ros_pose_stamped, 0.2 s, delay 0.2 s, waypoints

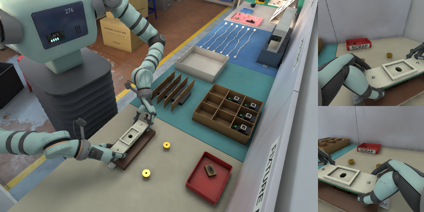R 477 -112 52, -8 70 -71, 99 12 0, 32, tips 12 9 105, 13 69 105, 5 37 54. L 460 26 53, 9 -70 -71, -99 -12 0, 33, tips 12 -7 104, 12 -68 105, 5 -38 54. Base. Camera 817 -309 657, -45 55 -71, 75 66 3
right_pose: {position: {x: 0.4770, y: -0.1117, z: 0.0525}, orientation: {x: -0.612, y: -0.692, z: -0.256, w: 0.286}}
right_gripper: {position: 0.0320}
right_thumb: {thumb_x: 0.0124, thumb_y: 0.0088, thumb_z: 0.1049}
right_index: {index_x: 0.0126, index_y: 0.0694, index_z: 0.1051}
right_middle: {middle_x: 0.0053, middle_y: 0.0375, middle_z: 0.0538}
left_pose: {position: {x: 0.4596, y: 0.0255, z: 0.0531}, orientation: {x: 0.692, y: -0.611, z: 0.287, w: 0.255}}
left_gripper: {position: 0.0327}
left_thumb: {thumb_x: 0.0121, thumb_y: -0.0075, thumb_z: 0.1045}
left_index: {index_x: 0.0120, index_y: -0.0678, index_z: 0.1055}
left_middle: {middle_x: 0.0050, middle_y: -0.0377, middle_z: 0.0542}
base: {forward: 0.0000, left: 0.0000, turn_left: 0.000}

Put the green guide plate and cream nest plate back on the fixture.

right_pose: {position: {x: 0.4767, y: -0.1121, z: 0.0431}, orientation: {x: -0.607, y: -0.696, z: -0.254, w: 0.287}}
right_gripper: {position: 0.0170}
right_thumb: {thumb_x: 0.0128, thumb_y: 0.0151, thumb_z: 0.1047}
right_index: {index_x: 0.0135, index_y: 0.0634, index_z: 0.1056}
left_pose: {position: {x: 0.4592, y: 0.0257, z: 0.0437}, orientation: {x: 0.692, y: -0.611, z: 0.287, w: 0.255}}
left_gripper: {position: 0.0179}
left_thumb: {thumb_x: 0.0128, thumb_y: -0.0150, thumb_z: 0.1043}
left_index: {index_x: 0.0127, index_y: -0.0603, index_z: 0.1050}
left_middle: {middle_x: 0.0050, middle_y: -0.0378, middle_z: 0.0541}
base: {forward: 0.0008, left: 0.0004, turn_left: 0.000}
